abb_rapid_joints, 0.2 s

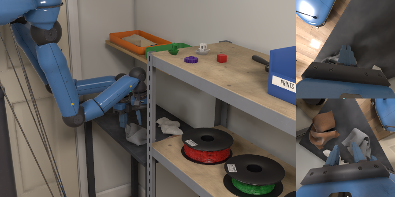R joints 0 7 112 0 -109 -61, 498 -218 119, 17 0 -99, -85 50 -15, 40. L joints -34 19 82 0 -101 -30, 472 -45 37, 0 0 -100, 90 44 0, 2. Torso joints 667. Base. Camera -367 -1725 899, 47 81 -36, 86 -50 0
T_ROB_R: MoveAbsJ [0.2,7.5,111.9,-0.2,-109.5,-60.5], vmax, fine, tool0;
T_ROB_R: g_MoveTo 40.4;
T_ROB_L: MoveAbsJ [-33.7,18.7,81.9,0.0,-100.6,-30.1], vmax, fine, tool0;
T_ROB_L: g_MoveTo 1.9;
Set_torso [666.6];
Set_base [0.0,0.0,0.0];

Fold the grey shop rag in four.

T_ROB_R: MoveAbsJ [0.1,7.5,111.9,-0.2,-109.4,-60.5], vmax, fine, tool0;
T_ROB_L: MoveAbsJ [-33.6,18.8,81.8,0.0,-100.6,-30.2], vmax, fine, tool0;
T_ROB_L: g_MoveTo 0.0;
Set_torso [691.3];
